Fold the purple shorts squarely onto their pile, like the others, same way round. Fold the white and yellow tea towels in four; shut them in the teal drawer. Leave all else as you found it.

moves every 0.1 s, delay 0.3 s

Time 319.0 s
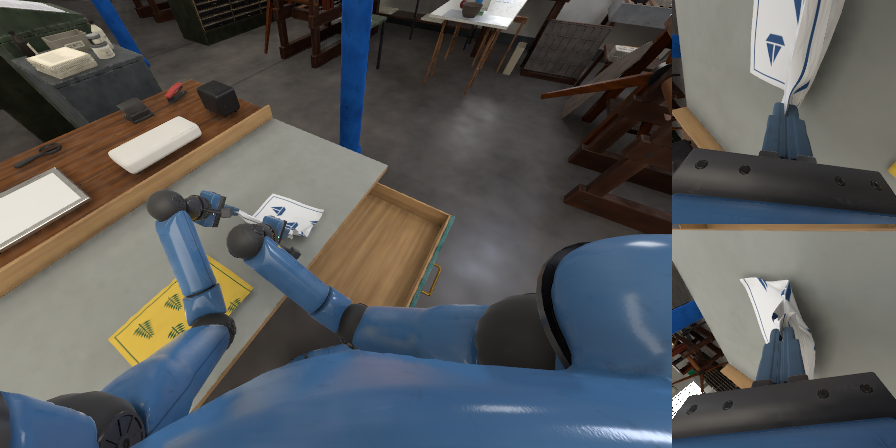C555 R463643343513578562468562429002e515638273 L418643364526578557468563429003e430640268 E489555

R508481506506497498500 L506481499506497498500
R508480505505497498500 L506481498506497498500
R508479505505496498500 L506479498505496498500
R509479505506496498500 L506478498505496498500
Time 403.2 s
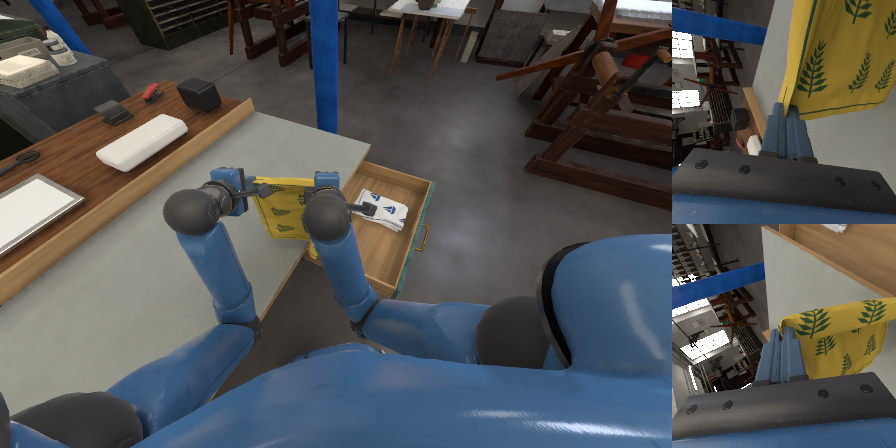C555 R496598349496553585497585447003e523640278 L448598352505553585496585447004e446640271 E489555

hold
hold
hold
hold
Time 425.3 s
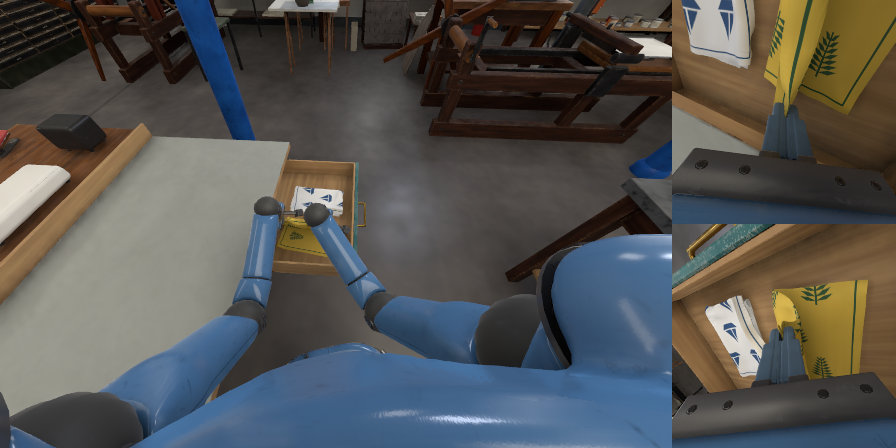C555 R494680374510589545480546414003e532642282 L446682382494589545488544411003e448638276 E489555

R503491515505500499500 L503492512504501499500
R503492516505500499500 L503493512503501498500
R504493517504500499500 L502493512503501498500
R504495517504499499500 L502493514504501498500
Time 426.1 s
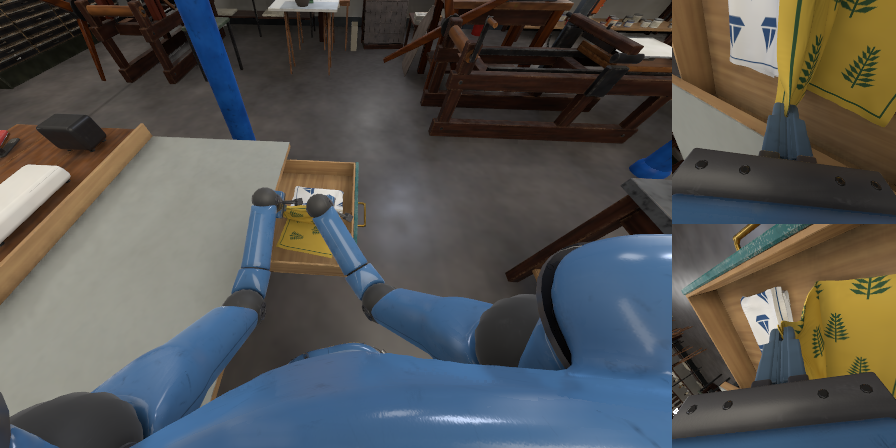C555 R497673388512581557483558421003e531640287 L448675393500584555488554417003e448634281 E489555

R503505516504496500500 L503498514504500499500
R503506515504496499500 L503500514504500499500
R503507514503497499500 L503503514504499498500
R502509513503497500500 L502504514504499498500
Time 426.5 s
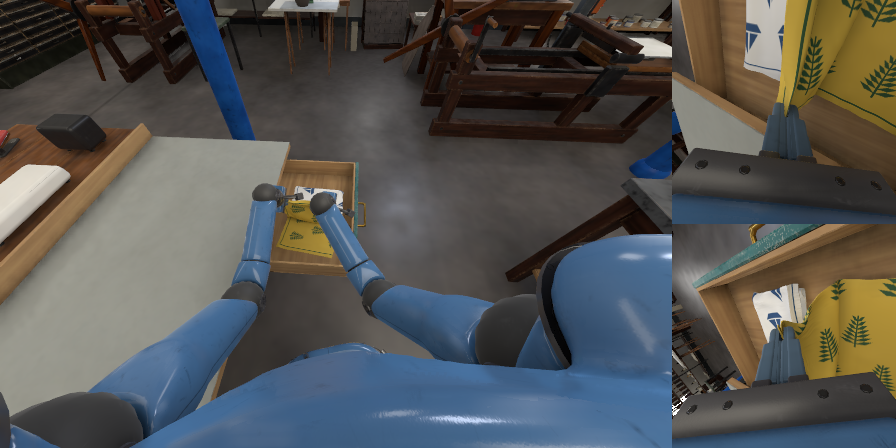C555 R499674395511577562486563424003e531639289 L450673399503581558489558419003e447632285 E489555

R502511513503497500500 L502506512504499498500
R502513512503496500500 L502507510504498498500
R502514510502496500500 L502509508504498498500
R501509505502498500500 L501507500503499500500
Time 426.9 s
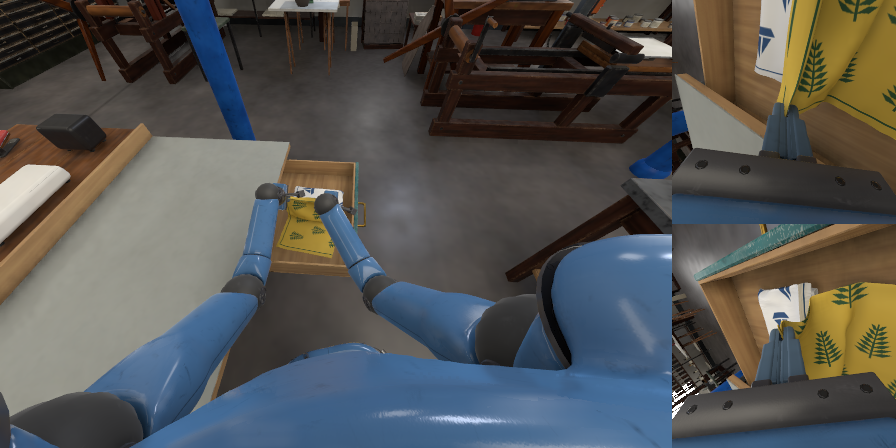C555 R499677401509575566490567426003e532638291 L451675405504578562491562422003e448629288 E489555

R500502499 L499504492
R499497490501502500500 L498502486501500501500
R498494484500503500500 L497502485501500502500
R497495482500504499500 L497503485500500502500
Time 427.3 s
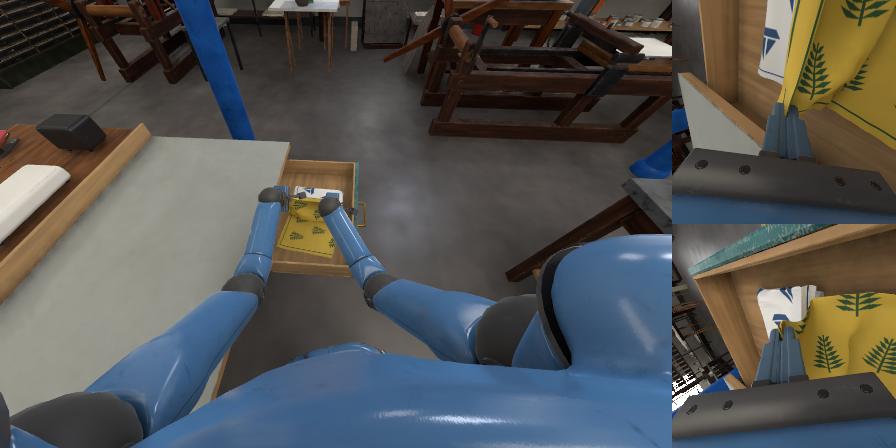C556 R500683405506572569493569428003e532637293 L451678408504575566494566425003e448628289 E489555

R497497482500503499500 L497504486500500502500
R497500482499502500500 L497504487
R497502483499502500500 L497505487500499501500
R497503484 L497505486500499501500
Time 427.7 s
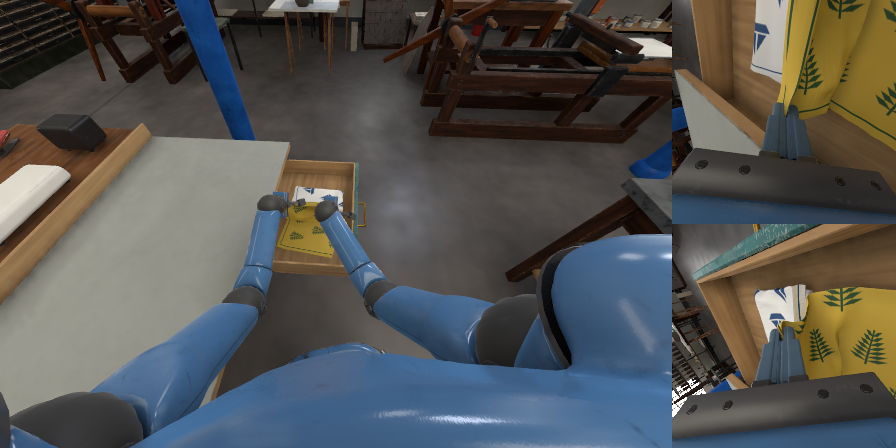C555 R499681399509572569491570429003e533639289 L450680402502574567493567426003e448633283 E489555

R497504484500501500500 L498505487500499502500
R497504484 L498506488500499502500
R497505485499501500500 L498506488500499502500
R497505486 L498507488501499502500
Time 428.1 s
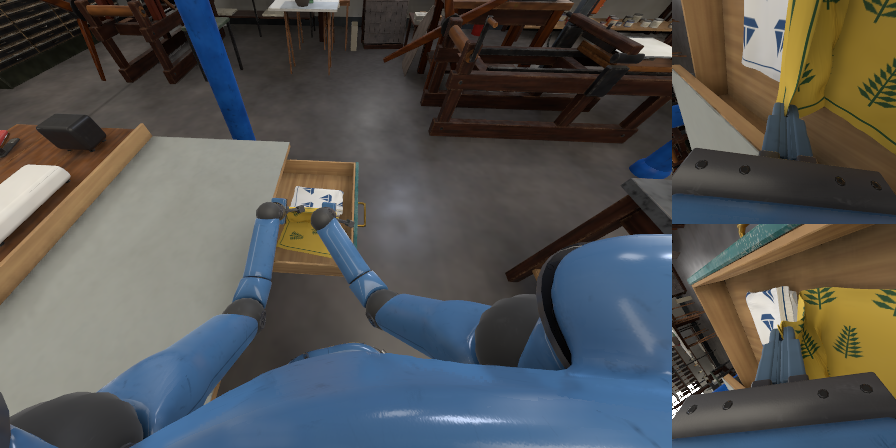C555 R498682392511573568489569428003e533642283 L449682396500574567492567426003e448637276 E489555

R498507485499501500500 L498508489501499502500
R498508485 L498509489500498501500
R497508486 L498509489500498501500
R497510487499500500500 L498509490500499502500
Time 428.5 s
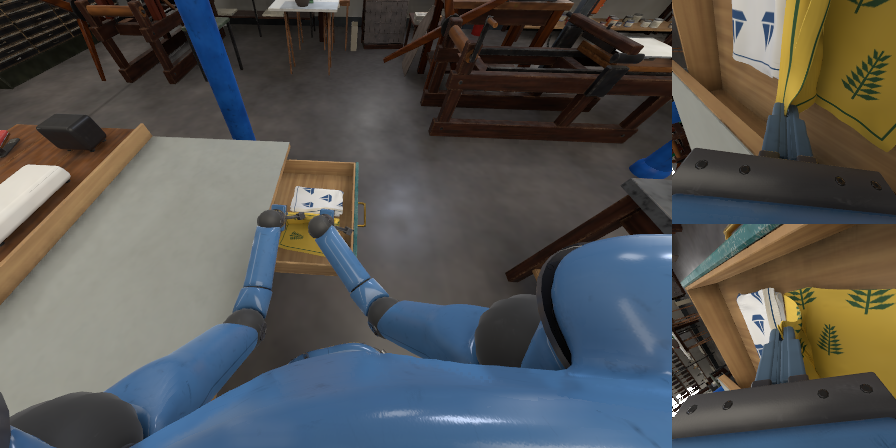C555 R496685384511573567488568428003e534643279 L448685390496574567491567426003e448640271 E489555

R498510487 L498510490500499502500
R498511488 L498511491501499502500
R498512489500501500500 L498511492501499501500
R498512490 L498511492500499501500
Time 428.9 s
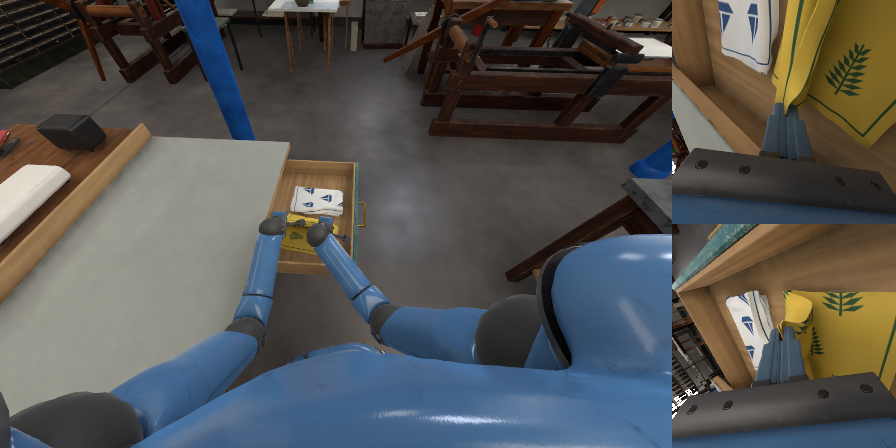C555 R495689378512574566487567427003e536645275 L447690385493574567491566426003e448642267 E489555

R498513491 L498511493500499501500
R498512493 L499510494500499501500
R499509495 L499508496500499501500
R499506497 L499505497
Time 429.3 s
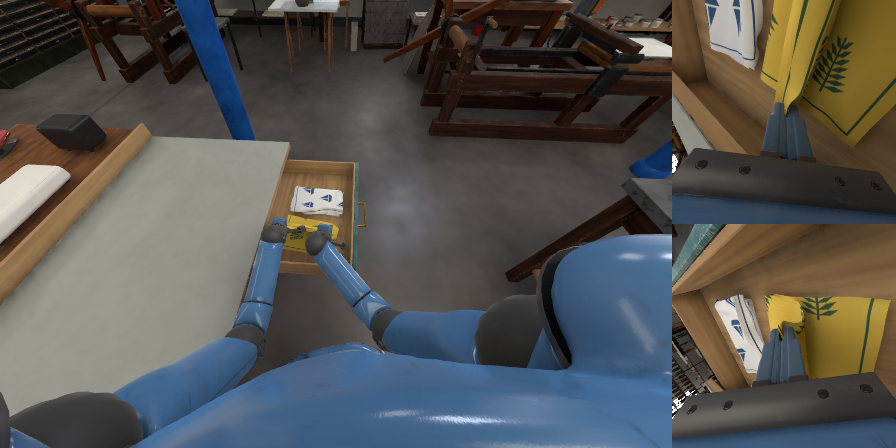C555 R494693374512574566487567427003e537646272 L446694382491573567491567426003e448644263 E489555

R499503498 L500503498
R500501499
L500500500
hold
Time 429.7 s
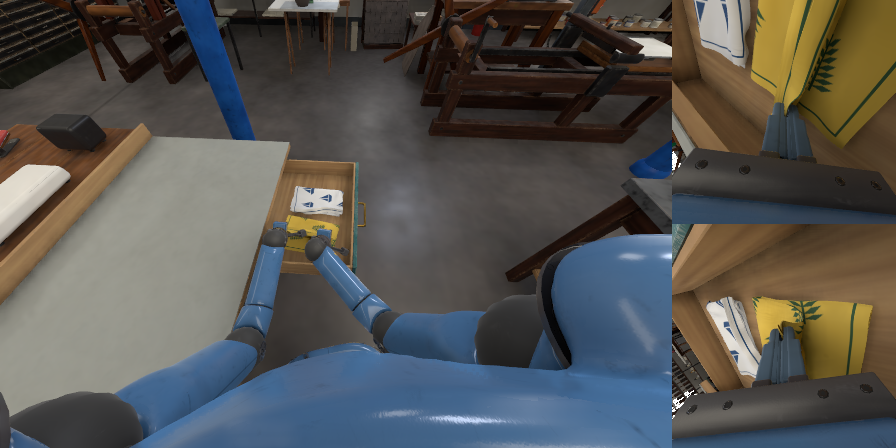C555 R494698371512574566487567427003e537646271 L446698380489573567491567426003e448644261 E489555

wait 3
R500500500499500501510 L500500500500500501510
R500500500499500501506 L500500500500500501505
R500500500499500500513 L500500499499500500513
R500500500498500500500 L500500499499500500500
R500500499497500501519 L500500499499500501515
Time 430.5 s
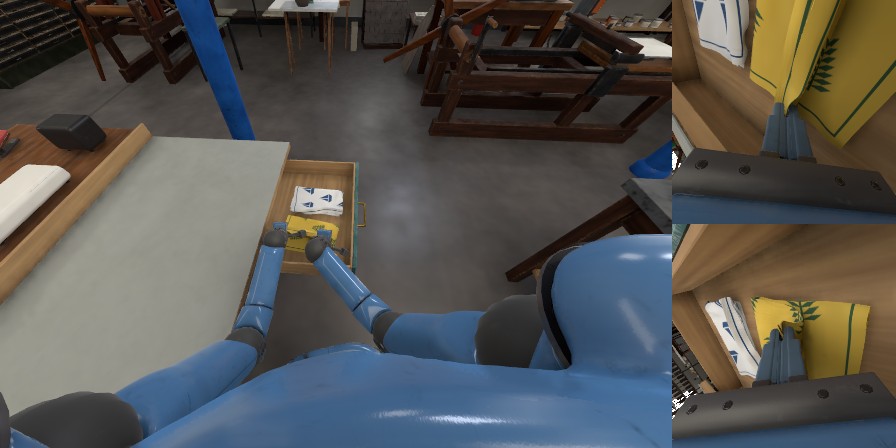C555 R494698371512575565486566426003e537646271 L446698380489573567491566426003e448644261 E489555

R499500499497500501500 L500500498498500501500
R500500499497500500500 L500500498498500500500
R500500499497500500500 L500500499498500500500
R500500498497500501500 L499501498498500500500
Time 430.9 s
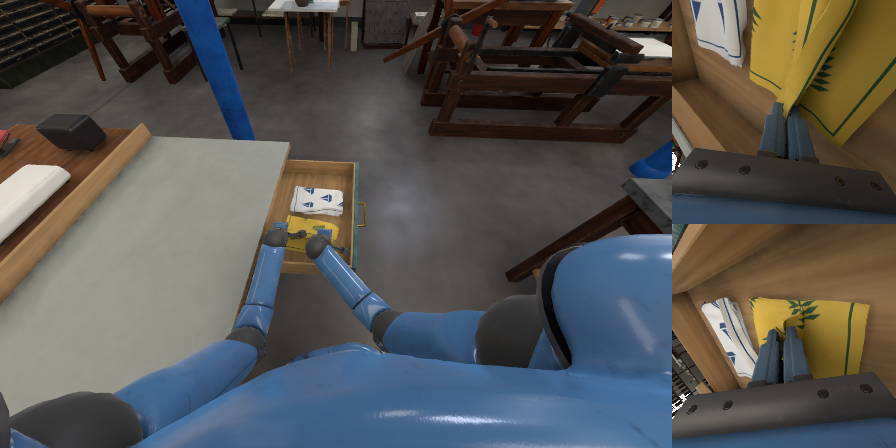C555 R494698371511577563486564424014e537646272 L446698380488574566490565425007e449644262 E489555

R500500498496500501500 L500501498497500500500
R500501497495500501500 L500501497496500501500
R499501496493500501500 L500501496495500501500
R499501494490500502500 L499501494493500501500
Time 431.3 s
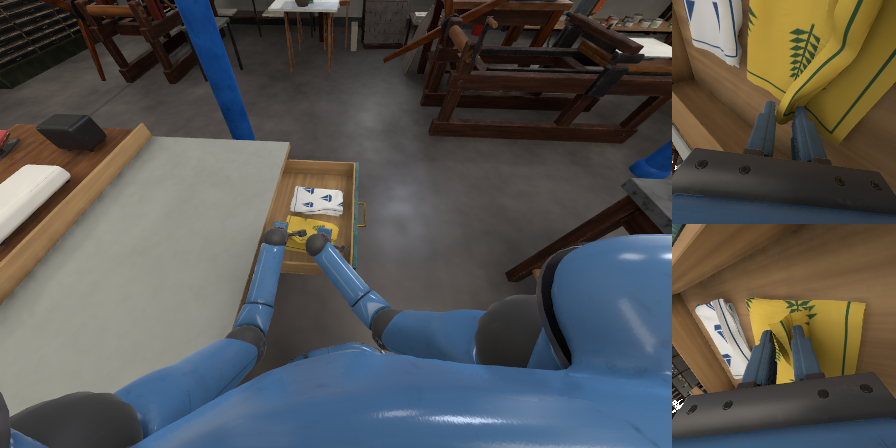C555 R494698371511580559485560422022e536646273 L446698379488576564490563423022e449644262 E489555

R498500492489500502500 L499501493492500501500
R498500491489500502500 L499501492491500501500
R498501491489500502500 L500502491491500501500
R499501491489500502500 L500502491491500501500
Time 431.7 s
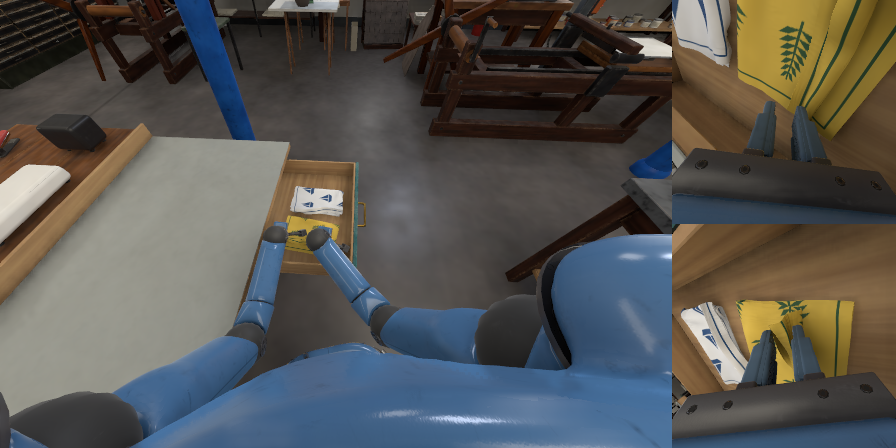C555 R493699369509586550484551415022e536645275 L445699377487581557489556418022e449643264 E489555

R499501490489500502500 L499501491491500501500
R498500490490500502500 L499500492491500501500
R498500491491500501500 L499501491491500501500
R498501490491500501500 L499501491491500501500
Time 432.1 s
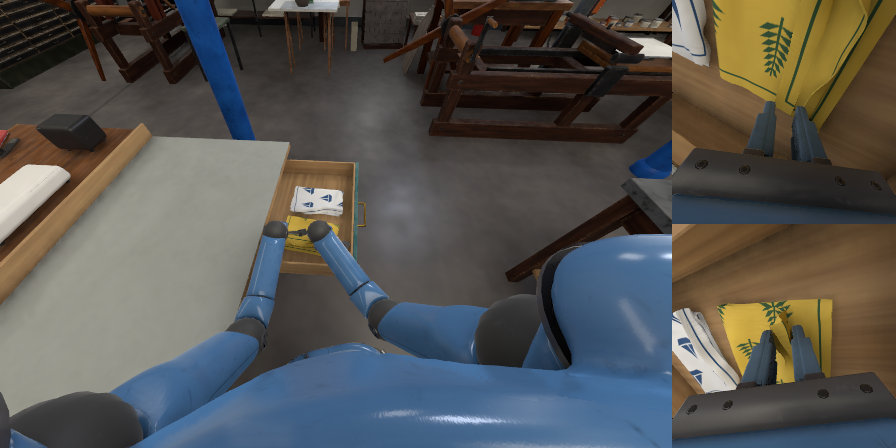C555 R492699365506593537483537409022e534644278 L445700374486587547489546412022e449642267 E489555

R498501489491500502500 L499501491491500501500
R498500489492500502500 L499500491491500501500
R499499490493500501500 L500499491492500501500
R499499490494500501500 L500499491493500501500
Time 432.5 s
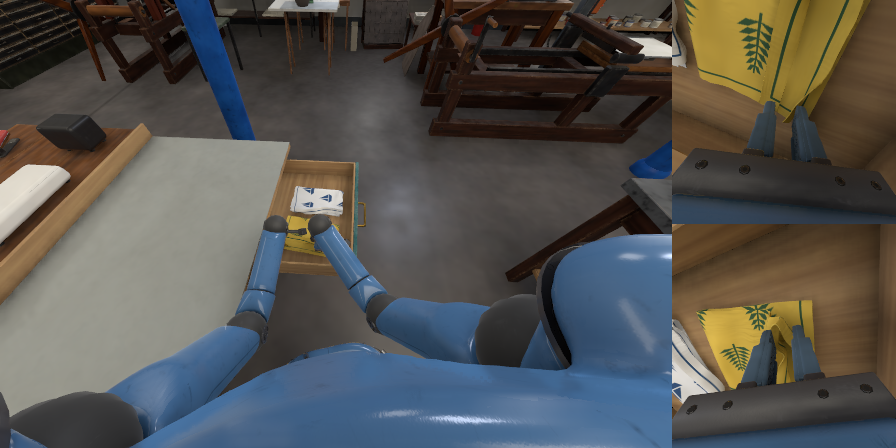C555 R492700360504598521482521404022e533643281 L445700369485593533488532406022e449641270 E489555

R498498490495500501500 L499499490494500500500
R498498489496500501500 L499498490495500500500
R499497490497500501500 L499497490495500500500
R500496491497500500500 L500496490495500500500
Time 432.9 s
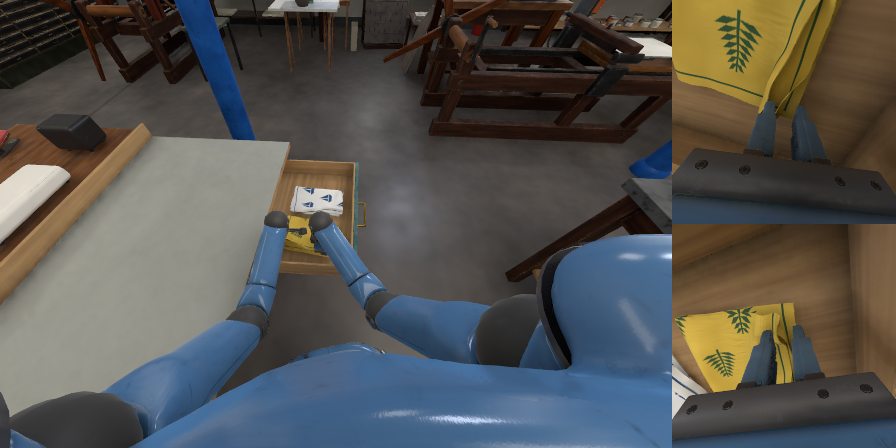C555 R491700356502599511482511402022e533642282 L444700366483596523487521403022e450639273 E489555

R500495493 L500495493497500499500
R500493495500499500500 L500494495
R501491496502499500500 L500491495501499498500
R501489496503499500500 L501487496502499498500
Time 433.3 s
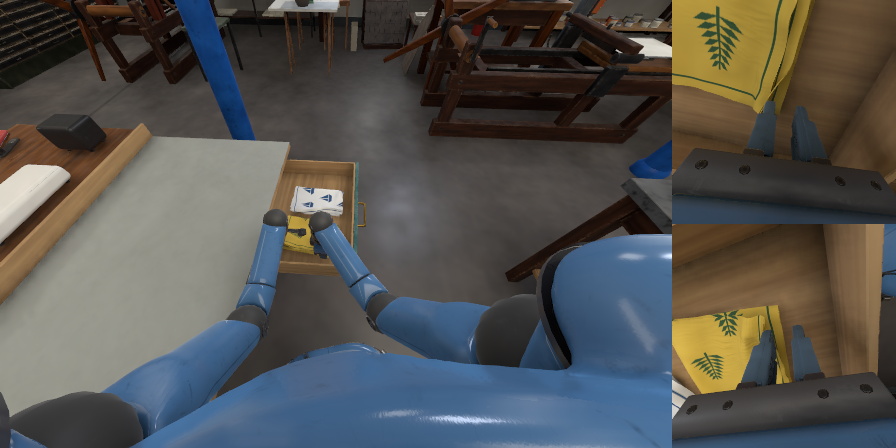C555 R491698351500600505482505402022e534642281 L444699361483598514487512402022e449639273 E489555

R501487496503499499500 L501485497502500498500
R501485498503499499500 L501484497501500498500
R501486499503499499500 L501486498501500498500
R501489499502499500500 L501488499
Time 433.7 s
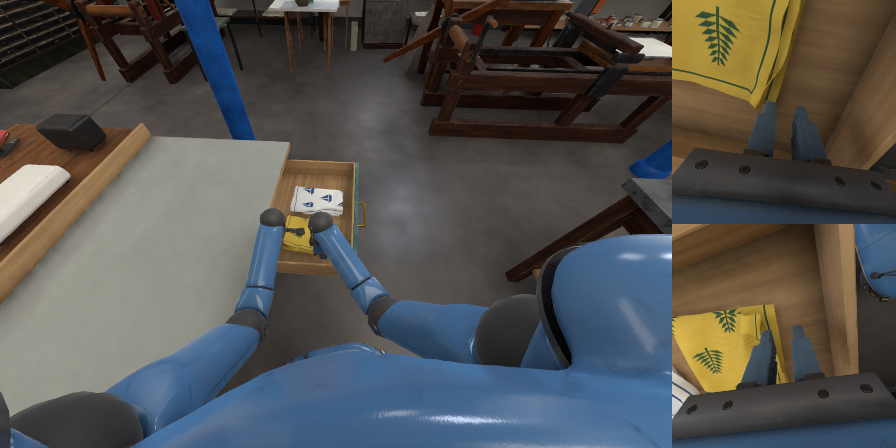C555 R491695349500600507483507402022e535644279 L444695359486598515489513402022e449640270 E489555

R500493500501499500500 L501491499501499499500
R500495500 L500495500
L500498500
L500499500
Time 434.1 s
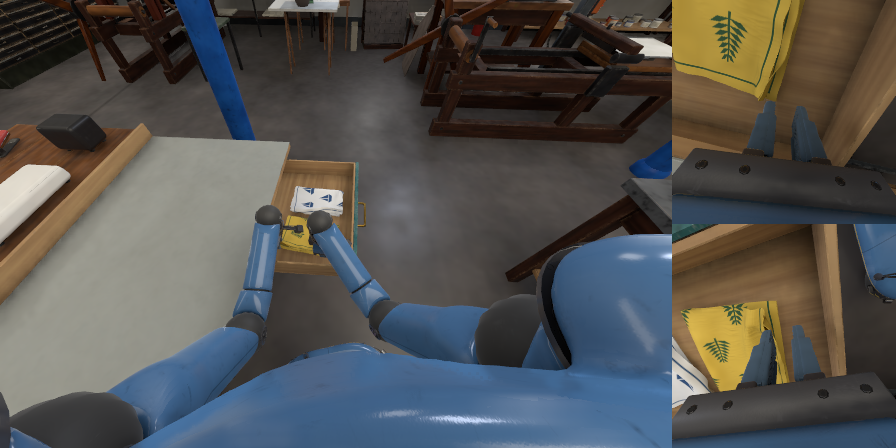C555 R491689349501599511485511402022e535644277 L445690358488598516489515402022e448641269 E489555

hold
hold
R501498500501500500500 L500498500
R501496501501501501500 L500496499501500499500
R502493502502502502500 L500494498502500499500
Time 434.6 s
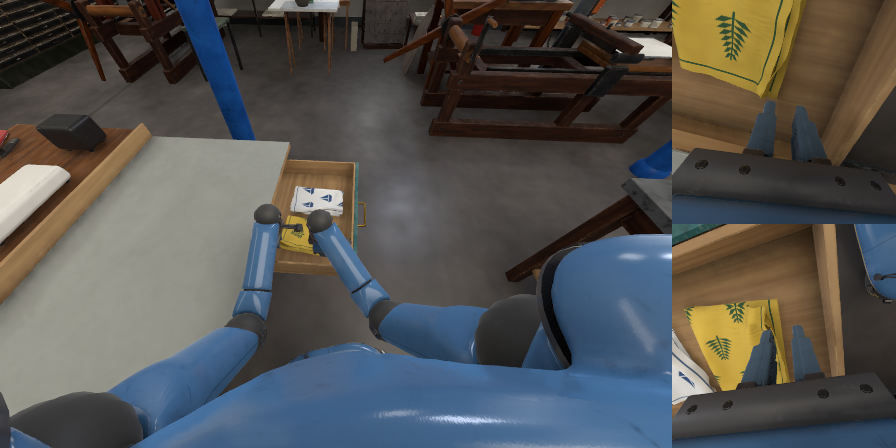C555 R491688349501599511485512402022e535644277 L445688358489598517490516402022e448641269 E489555

R503489503503503502503 L500491497503500499503
R504485503504504503500 L500488496503500498500
R506483504505505504500 L499486495504500498505
R507484504505505504500 L499485495505500498500
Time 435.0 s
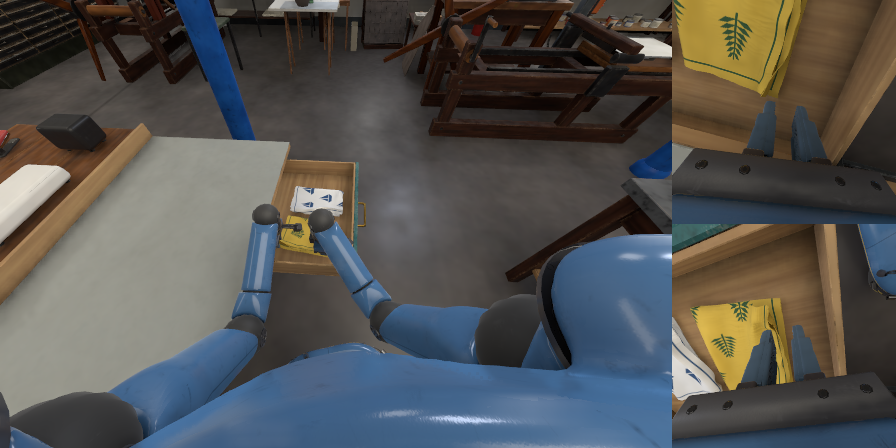C555 R492685349500599514483514402022e536644277 L445686357490598519490518402022e448642268 E489555

R508485504505505504500 L500486495505500498500
R509487505505505505500 L500487495504500498500
R509490505505505505500 L500488495504501498504
R510494503503506505500 L499489495504500498500
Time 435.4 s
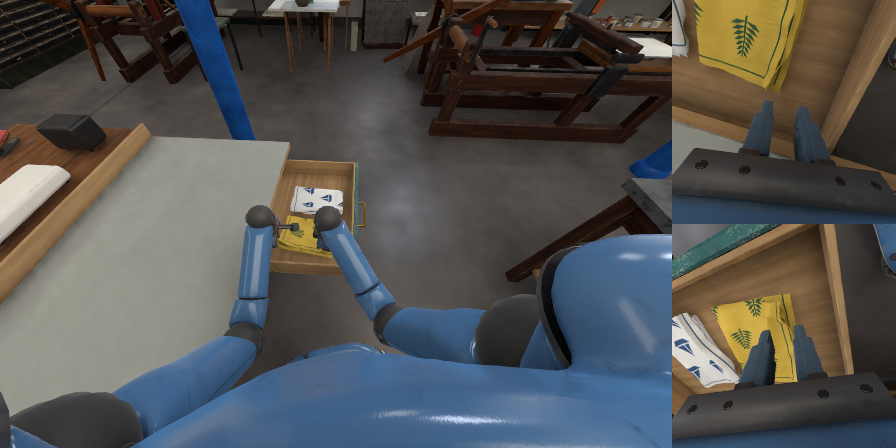C555 R494678351495598521475519405025e538645275 L444680355493596526491525404027e448643264 E489555

R510496503500507507503 L499490495503500498500
R512498503499508508500 L499491494503500498500
R514499502498509508500 L498491494
R515498502497509509500 L498491494502500499500
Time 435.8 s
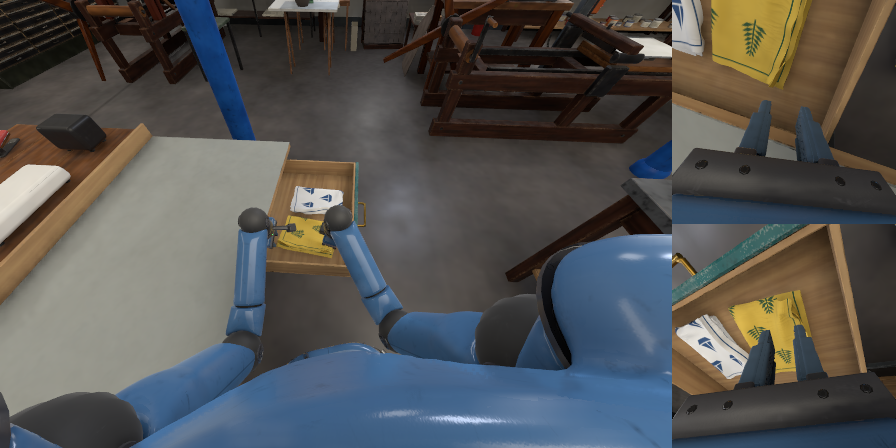C555 R498675353490596527467523408025e541647272 L444675354496595531491531405031e447645260 E489555

R516498502497509509500 L499492494502500499503
R517498502497509509500 L498493494502500499500
R518498502497508509500 L498492494502499499505
R519498502497508509500 L498492494502499499500
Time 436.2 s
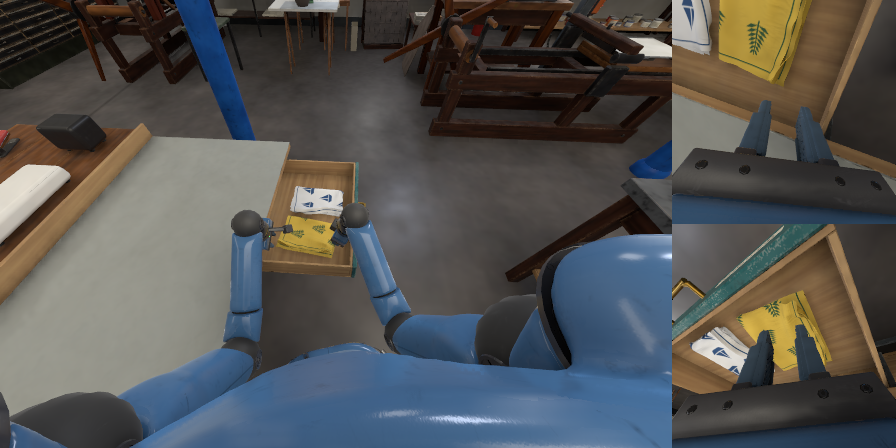C555 R504674354481595526452515413028e545647270 L444671351498594535492534406031e446646257 E489555

R520499501498509509503 L498493494502500499500
R520499501498509509500 L498493494502500498500
R519498501497508509500 L498493494502500498500
R519498501497508508500 L498494495502500499500
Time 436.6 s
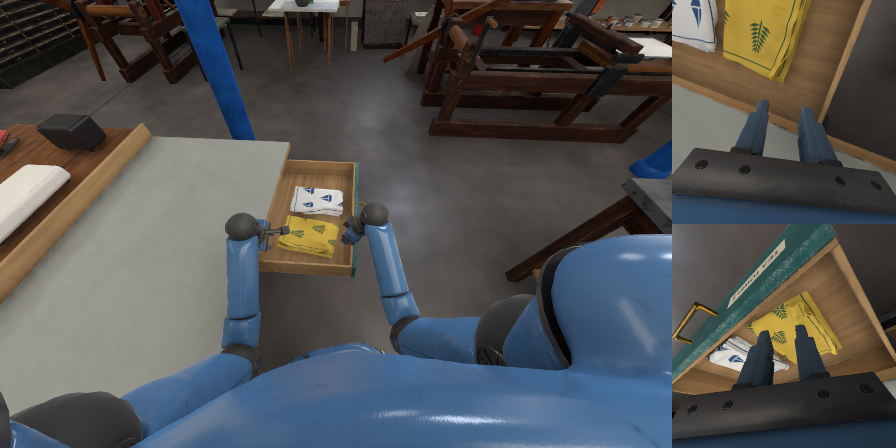C555 R513673355470592525439501421028e548648268 L443667348499592538493538408036e446647254 E489555

R519499501497509508500 L498495495502500499504
R519499501497509509500 L498495495502500499500
R518499500497509509500 L498494495503500499500
R517499499495508509500 L498495495
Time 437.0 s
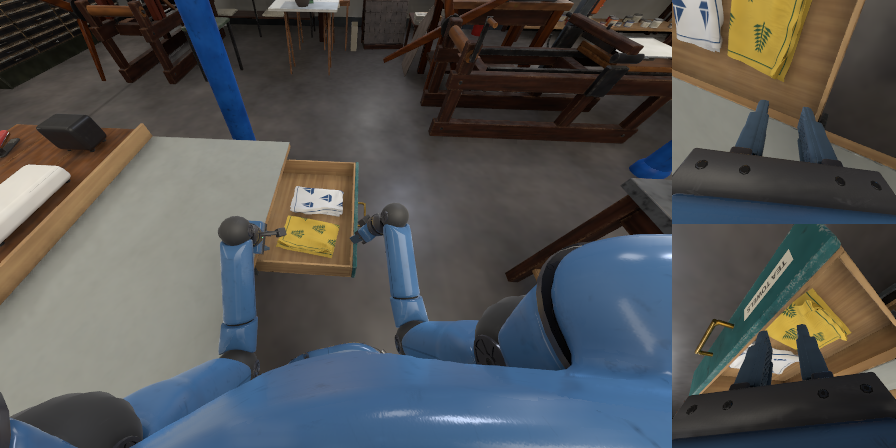C555 R522672356461589526429490430031e551648266 L442664346502591541494541409036e446647251 E489555

R516500498493507509503 L498496495502500500500
R515502498491507510500 L498496496
R515504498490507510500 L497495496501500500500
R516505497491507510500 L497495496502500500500
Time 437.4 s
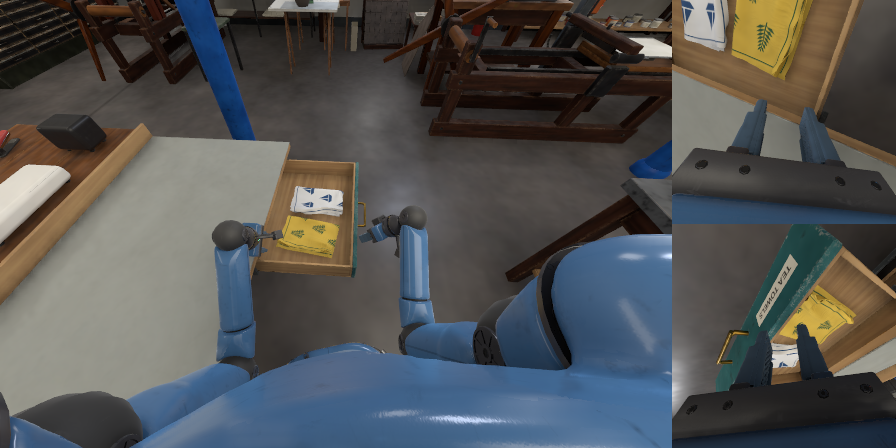C555 R529672356453585526424477440031e553649265 L441662344503590544494544410040e445648248 E489555

R516506496491507510500 L498496495502500500503
R516507495490507510500 L498496495
R516508495491506510500 L498496496501500499500
R516509494491506510500 L498496496502500499500
